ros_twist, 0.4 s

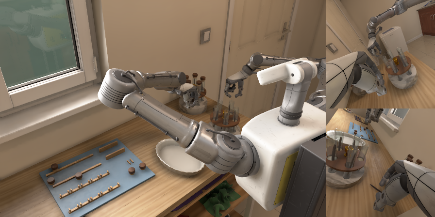R 599 -288 975, -9 11 -99, 45 89 6, 9, tips 17 32 122, 19 67 124, 7 47 80, -11 43 71. L 536 24 1053, -9 -25 -96, -24 95 -22, 0, tips 19 -45 122, 19 -58 123, 7 -48 73, -11 -45 65. Base. Camera -424 741 1799, 73 -42 -54, -50 -86 -1

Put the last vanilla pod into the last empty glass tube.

right_twist: {linear: {x: 0.027, y: 0.052, z: -0.040}, angular: {x: -0.13, y: -0.10, z: -0.09}}
right_gripper: {position: 0.004}
right_thumb: {thumb_x: -0.001, thumb_y: 0.008, thumb_z: -0.003}
right_index: {index_x: 0.000, index_y: -0.010, index_z: -0.004}
right_middle: {middle_x: 0.001, middle_y: 0.000, middle_z: -0.005}
right_ring: {ring_x: -0.001, ring_y: 0.000, ring_z: -0.005}
left_twist: {linear: {x: -0.062, y: 0.138, z: -0.051}, angular: {x: -0.08, y: 0.38, z: 0.54}}
left_gripper: {position: 0.000}
left_thumb: {thumb_x: 0.000, thumb_y: 0.000, thumb_z: 0.000}
left_index: {index_x: 0.000, index_y: 0.000, index_z: 0.000}
left_middle: {middle_x: 0.000, middle_y: 0.000, middle_z: 0.000}
left_ring: {ring_x: 0.000, ring_y: 0.000, ring_z: 0.000}
cmd_vel: {linear: {x: 0.000, y: 0.000}, angular: {z: 0.000}}
